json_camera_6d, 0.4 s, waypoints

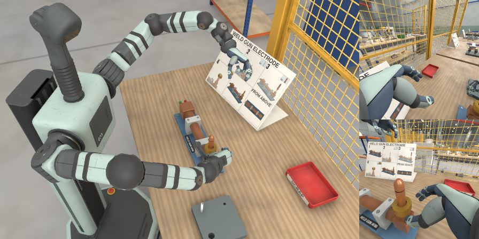R 135 126 1141, -21 -1 98, 95 -22 20, 49, tips 13 9 104, 20 70 105, 6 70 105, -9 34 56. L 227 -165 1191, -14 99 1, -98 -14 14, 49, tips 13 -8 104, 20 -70 106, 5 -71 105, -9 -34 56. Base. Camera 1909, -2 -68 -73
{"right": {"position": [0.135, 0.126, 1.141], "rotation": [-0.217, -0.974, -0.059, 0.954, -0.225, 0.198], "gripper": 0.049, "thumb": [0.013, 0.009, 0.104], "index": [0.020, 0.070, 0.105], "middle": [0.006, 0.070, 0.105], "ring": [-0.009, 0.034, 0.056]}, "left": {"position": [0.227, -0.165, 1.191], "rotation": [-0.141, -0.015, -0.990, -0.980, -0.140, 0.141], "gripper": 0.049, "thumb": [0.013, -0.008, 0.104], "index": [0.020, -0.070, 0.106], "middle": [0.005, -0.071, 0.105], "ring": [-0.009, -0.034, 0.056]}, "base": [0.000, 0.000, 0.000]}

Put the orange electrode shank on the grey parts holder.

{"right": {"position": [0.125, 0.103, 1.129], "rotation": [-0.282, -0.875, 0.393, 0.956, -0.221, 0.195], "gripper": 0.050, "thumb": [0.013, 0.009, 0.104], "index": [0.020, 0.070, 0.105], "middle": [0.006, 0.071, 0.105], "ring": [-0.009, 0.034, 0.056]}, "left": {"position": [0.226, -0.166, 1.192], "rotation": [-0.141, -0.016, -0.990, -0.980, -0.139, 0.142], "gripper": 0.050, "thumb": [0.013, -0.008, 0.104], "index": [0.020, -0.070, 0.106], "middle": [0.005, -0.071, 0.105], "ring": [-0.008, -0.034, 0.056]}, "base": [0.000, 0.000, 0.000]}
